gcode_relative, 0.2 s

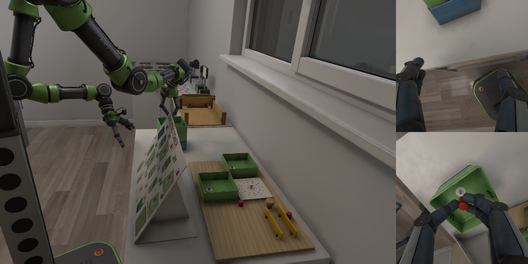R 574 69 1050, 4 -4 -100, 70 -71 6, 7, tips 0 -13 145, 12 10 146, -12 13 147. L 361 133 947, 51 -19 -84, -60 -77 -19, 126, tips 0 75 145, 12 -74 147, -12 -74 147. Base. Camera -21 -1022 1513, 53 74 -41, 83 -56 5

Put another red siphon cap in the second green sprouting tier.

T1 G91 G1 X0.4 Y0.2 Z-0.2 A0.0 B0.0 C0.0 S0.0
T1 M100 (thumb) 0.0 -1.9 0.9
T1 M100 (index) 0.0 1.6 1.5
T1 M100 (middle) 0.0 1.0 1.0
